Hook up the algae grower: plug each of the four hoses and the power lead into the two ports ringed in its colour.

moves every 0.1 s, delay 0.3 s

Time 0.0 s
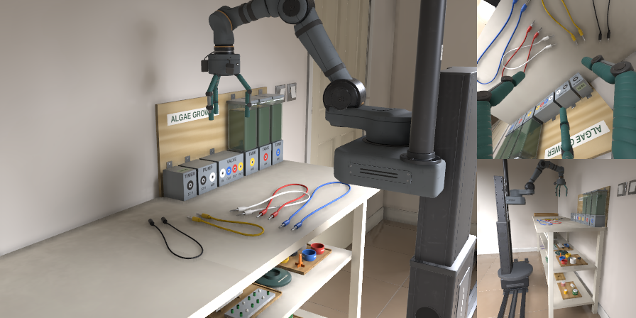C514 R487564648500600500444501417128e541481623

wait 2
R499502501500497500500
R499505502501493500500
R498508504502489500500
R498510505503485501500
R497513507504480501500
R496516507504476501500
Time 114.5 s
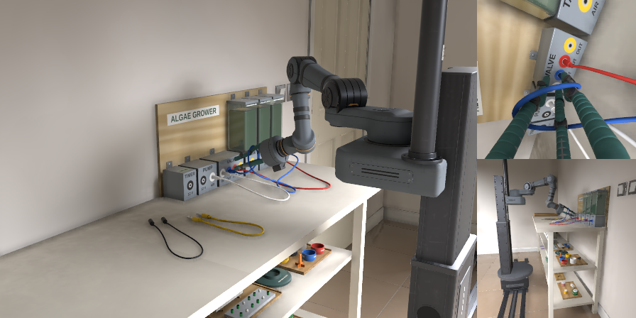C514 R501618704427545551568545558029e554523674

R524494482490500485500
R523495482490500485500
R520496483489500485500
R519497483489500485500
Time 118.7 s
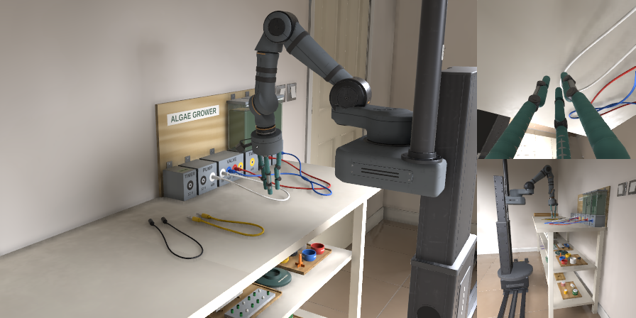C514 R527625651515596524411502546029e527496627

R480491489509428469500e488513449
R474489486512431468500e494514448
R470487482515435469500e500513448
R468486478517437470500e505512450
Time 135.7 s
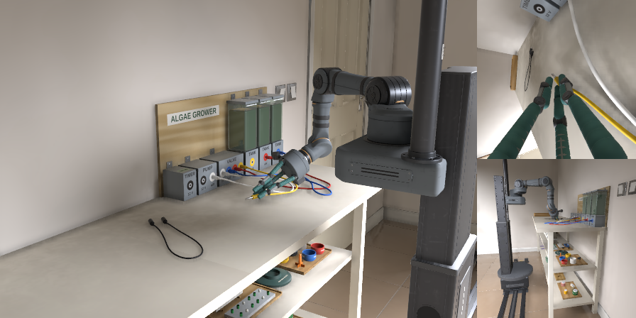C514 R515628659422546457478544587016e578536683

R515485557499524501500
R514490557500525501500
R514493555500526501500
R514495554500526501500
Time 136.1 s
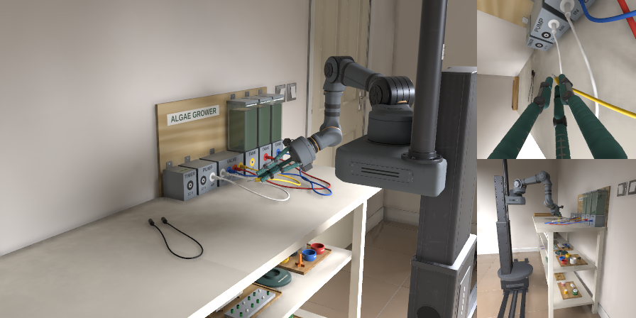C514 R520619680413545481504545589016e589528684

R514498556501526501500
R513501556501525501500
R511504557500525500500
R510506558500524500500e493507498
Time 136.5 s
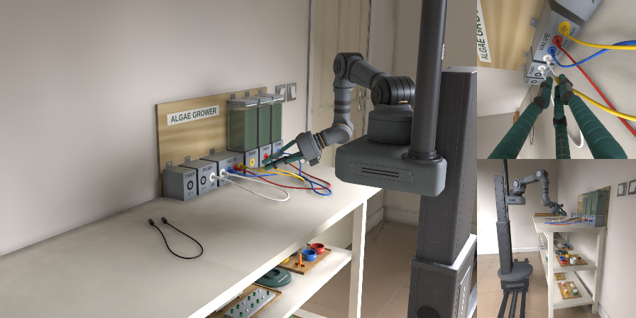C514 R526617704411543515536545582016e594526685

R505509550501519500500
R501511539501514500500
R497511526500510500500
R494510516500506500500
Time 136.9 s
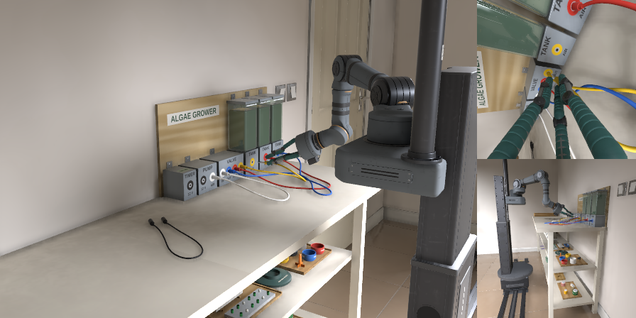C514 R530620728421543543560545566016e593530685

R495505507500503500500
hold
R500500499
hold
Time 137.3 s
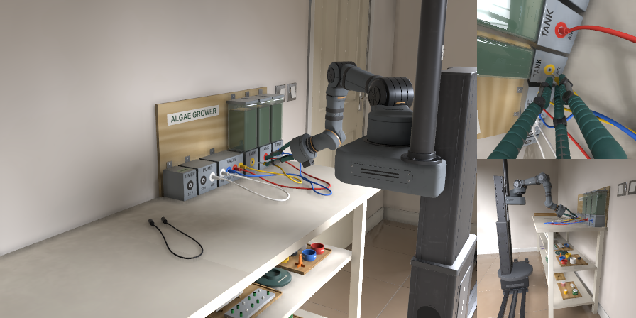C514 R529624736426543551567545559016e588534686

hold
R495500502500502500500
R491501504500503499500
R488501504500502499500
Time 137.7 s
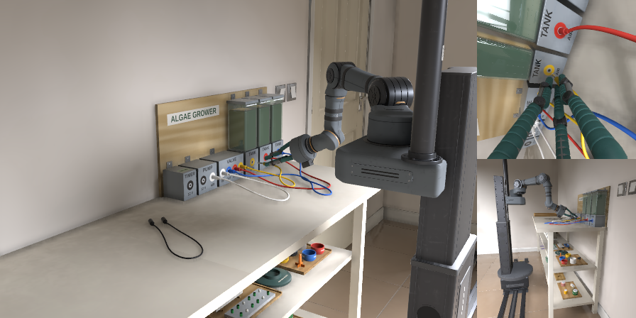C514 R528624736426543551567545559016e588534686

R489500505
R492500506
R493499507
R490499507
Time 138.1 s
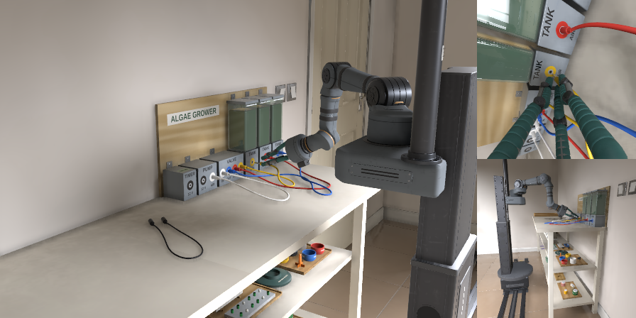C514 R524624738428543553569545557016e584534685

R488500507
R486499507
R483498509
R479497511501500501500
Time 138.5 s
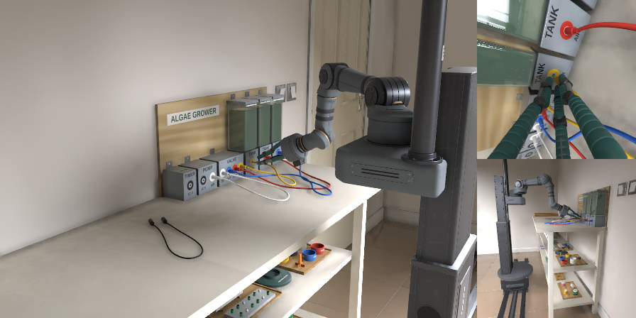C514 R521624741428544553569545557016e581535685

R478497511
R475497513
R476497512
R480496509
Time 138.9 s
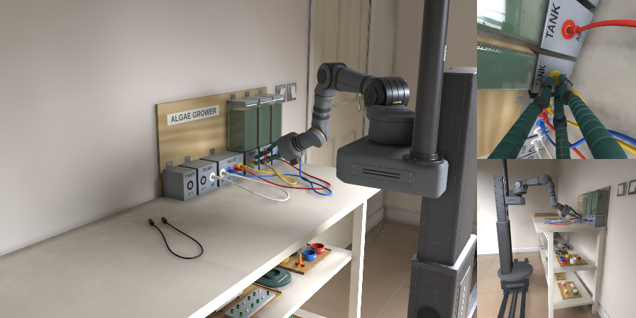C514 R518624743429546553570545555016e579535685

R481496507
R486497505
R492498503
R497499500
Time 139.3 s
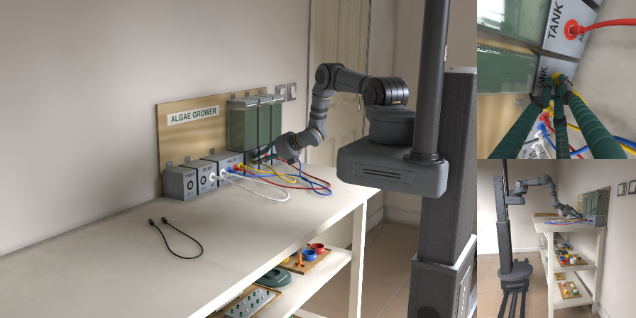C514 R517624744429546553571545555016e578535685

R501500499
R501500498
hold
hold
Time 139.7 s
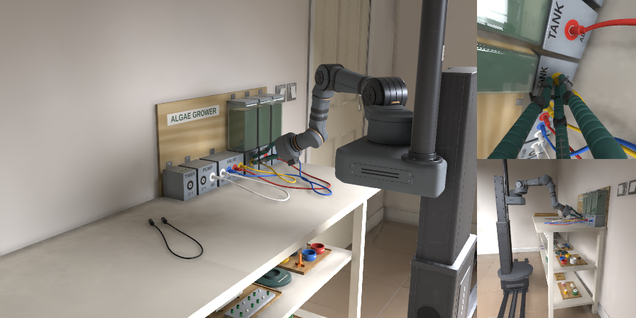C514 R517624744428544554569545556016e579536685

R501500498500499500513
hold
R501500499500500500500
hold
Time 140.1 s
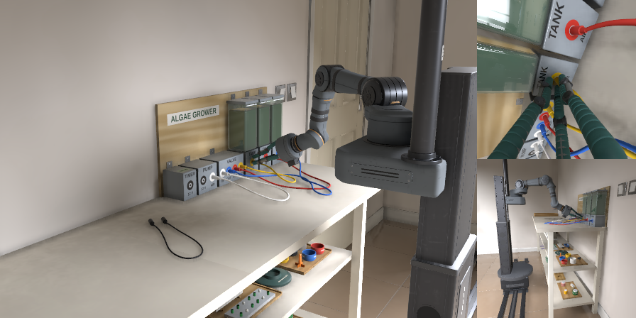C514 R517624743427543554569545557019e579536685

R501496499
R504490496
R505485491
R502484482500501500500
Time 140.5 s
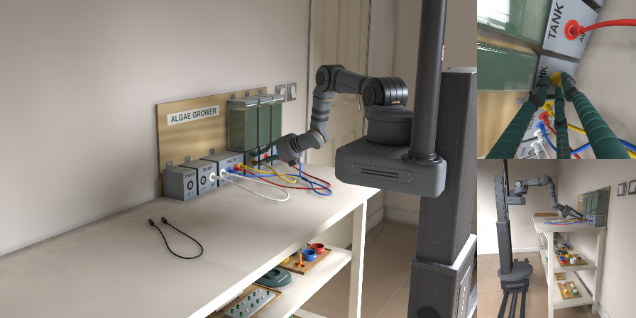C514 R517624743428543554569545557029e579536685

R494487470500502500500
R484492457500503500500
R476497447500504500500
R472500444500505500500
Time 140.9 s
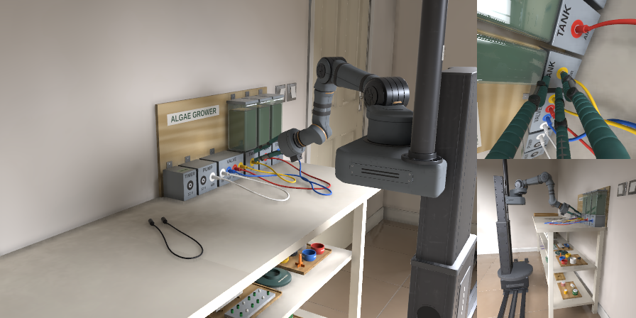C514 R518617735428543555570545556029e577527682

R471501443500506500500
R471502442500506500500
R471503443500506500500
R470503443500507501500
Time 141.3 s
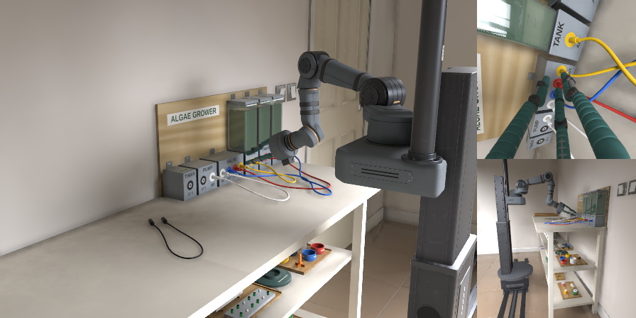C514 R507616712433544560574545550030e556524670

R469504442500507501500e444507425
R470504442500507500500
R471504442500507500500
R470504442500508500500
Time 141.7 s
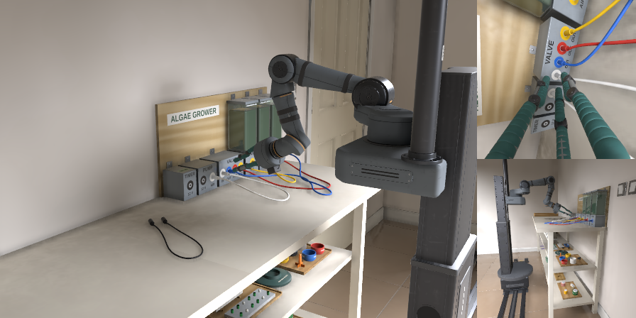C514 R495617688438544565578545544030e531526644

R470504442500508500500
R471505442500507500500
R471505442500507500500
R472504443500507500500
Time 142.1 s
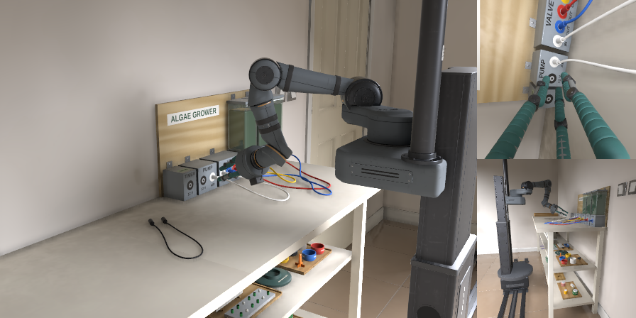C514 R483619663446543572582545535030e515527610

R472505444499507500500
R471505443499506500500e491505450
R471505444499506500500e493508455
R471505443499505500500
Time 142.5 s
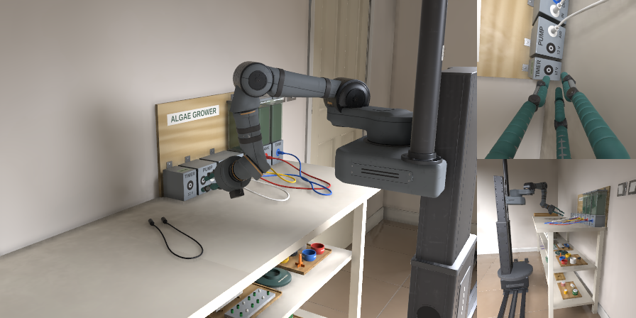C514 R471620639453543577585545526030e507529583

R471506445500505499500
R471506446500504500500
R475507453500504500500
R480507462500503500500
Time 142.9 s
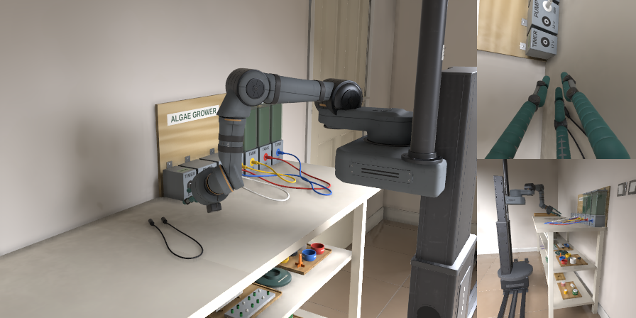C514 R459623615461543581588544519030e503533563

R484508473
R487509483499500501500
R492507492
R497504497
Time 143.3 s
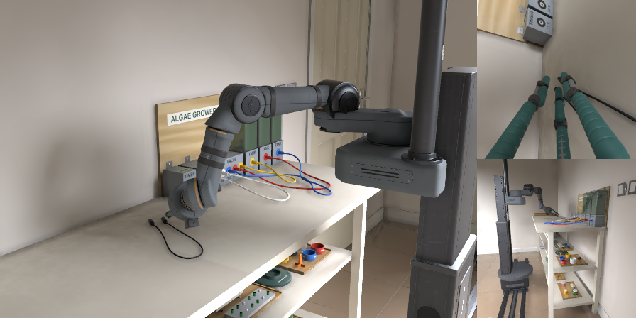C514 R450626597466543583589544514030e500542551

R499501499
hold
R500499500500500500500
hold
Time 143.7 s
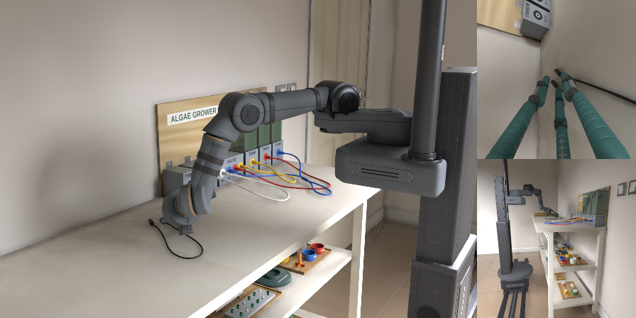C514 R448628595465544583588545514029e500545549

R500500500
R499501504500500500504
R496501511e500502511
R494502519
R492505526501501501500
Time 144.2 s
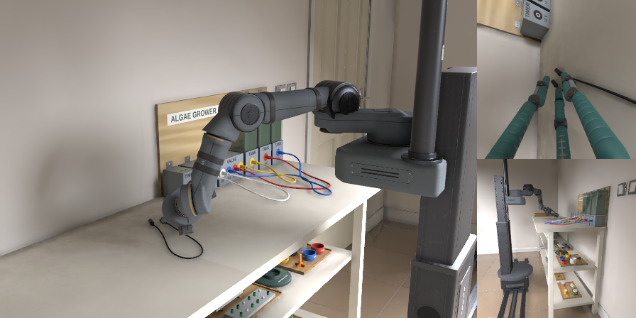C514 R448628596465543583588545514030e500545550

R492509525
R494510517
R496510509
R499508504
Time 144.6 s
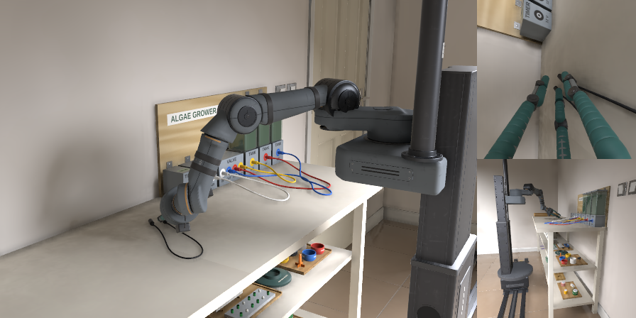C514 R445630605466542584588545513034e498548557

R499505501
hold
hold
hold
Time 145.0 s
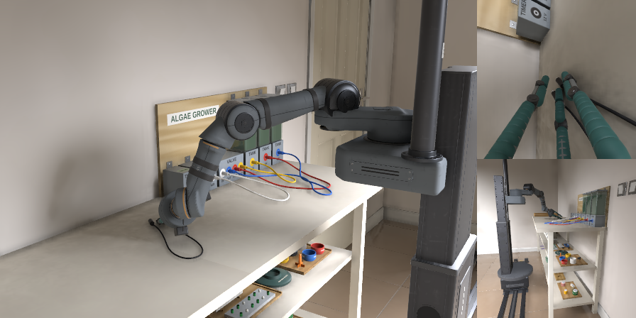C514 R444633608466542584588545513033e498552559

R499504499500500500490
R499504498500500500490
R499505498499500501490
R498504498499500501471
hold
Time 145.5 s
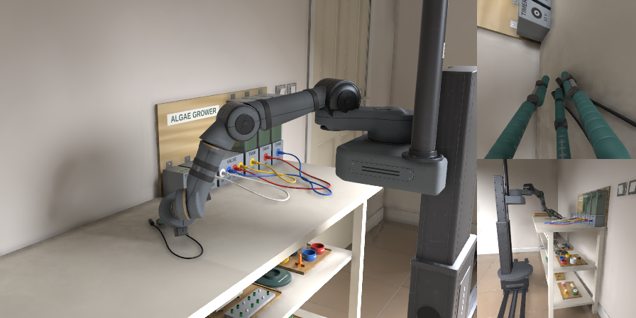C514 R444633608466541585588545513029e498553558

hold
hold
hold
hold
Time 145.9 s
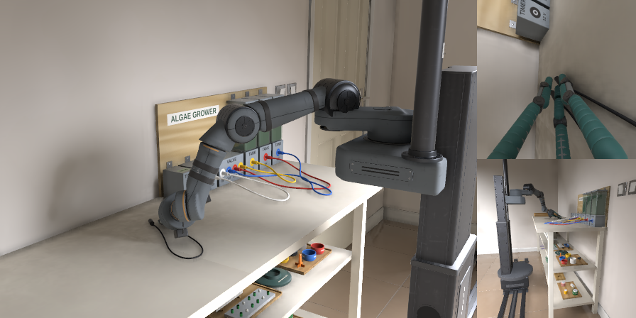C514 R444634607466541584588545513017e498553558

R499499500
R499493500
R502484503500499500500
R509479514500497500500
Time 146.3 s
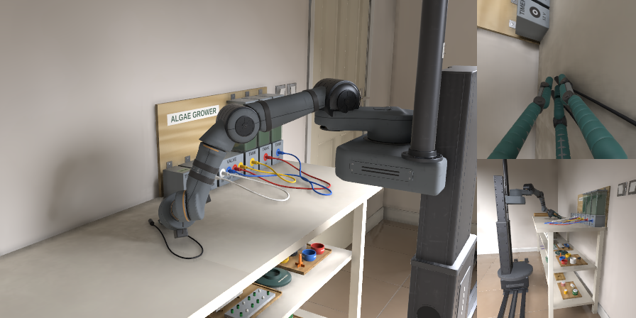C514 R443634607466542584588546513016e498553558

R517479528500494500500
R526484544500491500500
R532489553500489499500e514473544
R536494556500487499500e517481550
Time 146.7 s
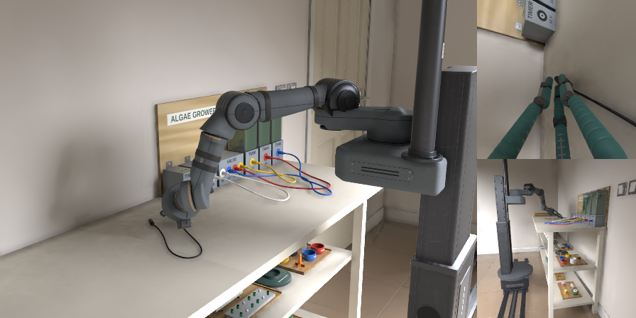C514 R447626613461542582587546518016e499541563

R537496556501486499500
R536498555501486499500
R534499554500486500500
R534499555500486500500e527502575
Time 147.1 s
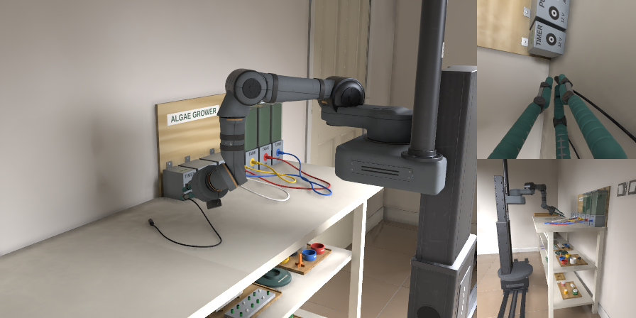C514 R461623636446543572582545535016e505532584

R532500553500487500500
R525501547500490500500
R515502538500492500500
R504503528500495499500
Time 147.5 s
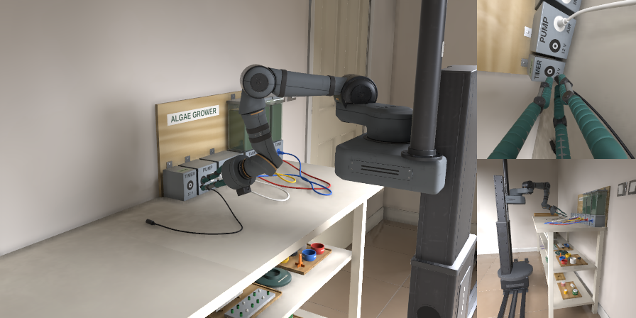C514 R475622659432543560573545551016e516532615

R499503520500497499500
R498502511
hold
hold
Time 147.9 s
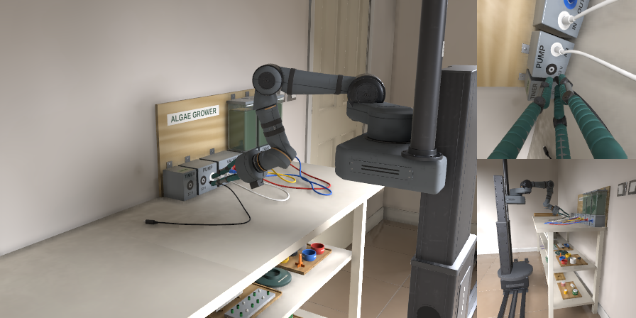C514 R479624671428544553569545557016e523532635

hold
R497499502501500501500
R495498504
R493499506
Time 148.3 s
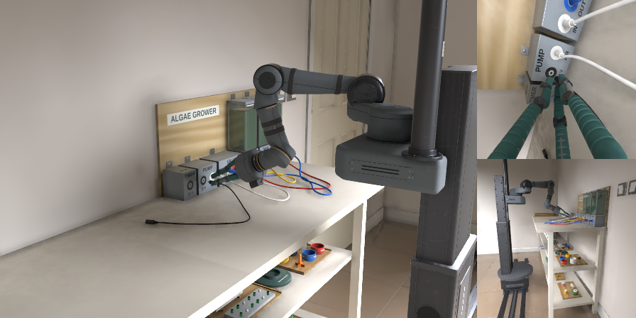C514 R479624672428544553569545557016e523533636

R492500506
R492500506
R491500505
R489499506
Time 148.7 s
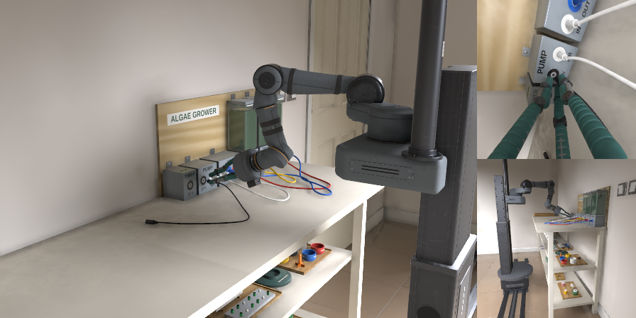C514 R476624675427543554569545557016e523533638

R486498508500499500500
R485498509
R483497509
R485496508
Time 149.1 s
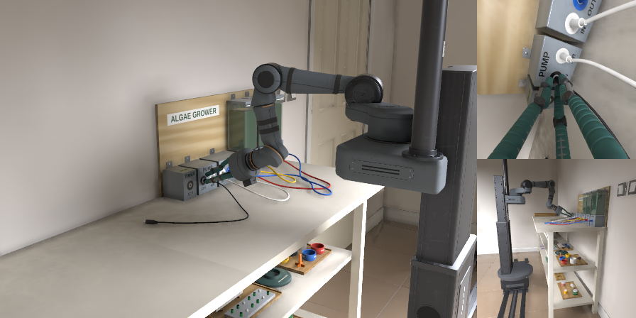C514 R473623677428544553569544557016e523532639

hold
hold
R490498505
R494499503
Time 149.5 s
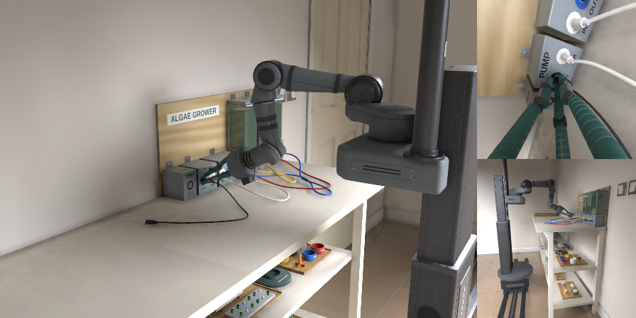C514 R472624677428546552570544557016e523530640

R498499501
R500500499
R501500499
hold
